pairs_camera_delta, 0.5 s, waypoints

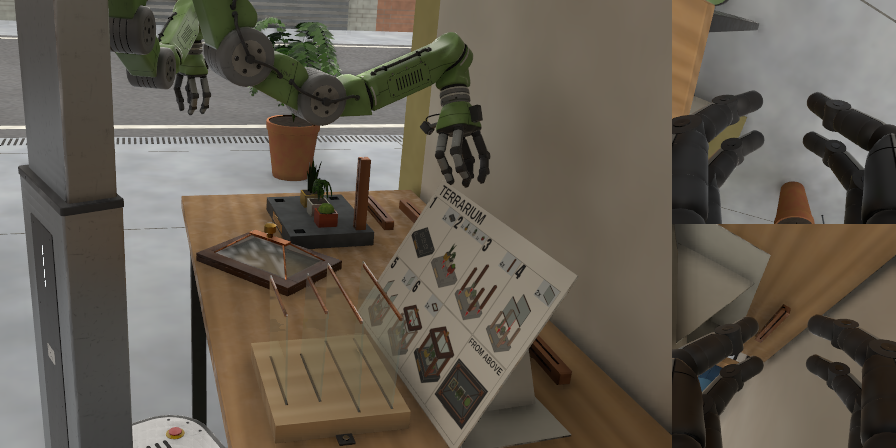R 257 -92 1498, 11 98 -14, 68 3 73, 37, tips 18 -27 146, 18 26 147, -18 26 146, -18 -26 146. L -398 -323 2093, -6 93 35, -62 -31 72, 33, tips 18 25 146, 18 -24 147, -18 -24 147, -18 25 147. Base. Camera 672, 6 -93 -36

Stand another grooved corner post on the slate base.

R: position x=+18 y=+9 z=-21 rotation rx=-2.7 ry=+6.4 rz=-2.8 grip=-1 thumb thumb_x=+0 thumb_y=-1 thumb_z=+1 index index_x=+0 index_y=+0 index_z=+0 middle middle_x=+0 middle_y=+0 middle_z=+0 ring ring_x=+0 ring_y=+1 ring_z=+0 | L: position x=+0 y=+0 z=+0 grip=+1 thumb thumb_x=+0 thumb_y=+1 thumb_z=+0 index index_x=+0 index_y=+0 index_z=+0 middle middle_x=+0 middle_y=+0 middle_z=+0 ring ring_x=+0 ring_y=+0 ring_z=+0 | base forward=+0 left=+0 turn_left=+0.0
